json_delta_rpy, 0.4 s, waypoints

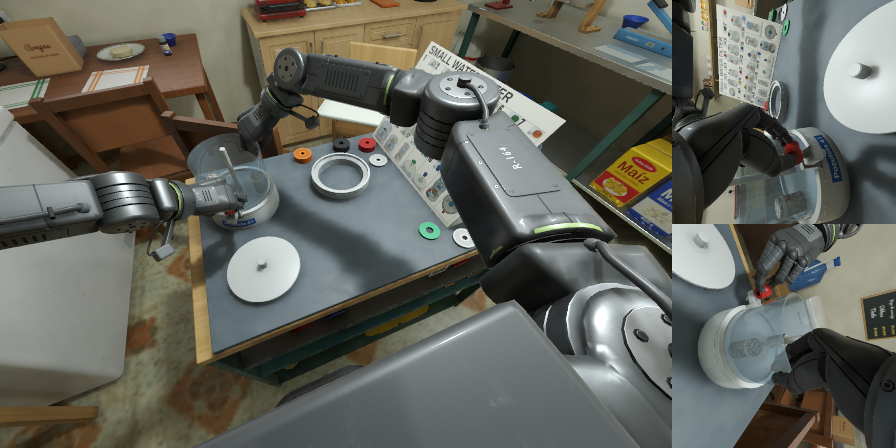R 652 -37 159, 41 11 -90, -26 97 0, 0, tips 14 34 104, 22 44 105, 8 44 105, -8 35 47, -18 35 43. L 525 60 122, 56 -2 -83, 1 100 -2, 16, tips 11 -27 104, 18 -54 106, 7 -57 106, -9 -36 47, -18 -35 43. Base. Head -22 54. Camera 122 -27 533, 55 -22 -81, -37 -93 0

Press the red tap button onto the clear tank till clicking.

{"right": {"position": {"x": 0.1, "y": -0.2, "z": 0.4}, "rotation": {"roll": 0.1, "pitch": 0.6, "yaw": -0.4}, "thumb": {"thumb_x": 1.9, "thumb_y": 24.2, "thumb_z": -12.2}, "index": {"index_x": -5.2, "index_y": -12.0, "index_z": -5.9}, "middle": {"middle_x": -3.2, "middle_y": -11.7, "middle_z": -6.5}, "ring": {"ring_x": -0.1, "ring_y": 0.2, "ring_z": -0.1}, "little": {"little_x": 0.7, "little_y": -0.9, "little_z": 0.7}}, "left": {"position": {"x": 0.0, "y": 0.0, "z": -8.0}, "rotation": {"roll": 0.5, "pitch": 1.4, "yaw": 0.0}, "grip": 0.01, "thumb": {"thumb_x": 9.9, "thumb_y": -26.0, "thumb_z": -11.0}, "index": {"index_x": -1.3, "index_y": 17.6, "index_z": -6.8}, "middle": {"middle_x": -3.0, "middle_y": 18.0, "middle_z": -10.0}, "ring": {"ring_x": -0.2, "ring_y": -0.2, "ring_z": -0.4}, "little": {"little_x": 0.4, "little_y": 0.8, "little_z": 0.1}}, "base": {"forward": 0.1, "left": 0.1, "turn_left": 0.0}}
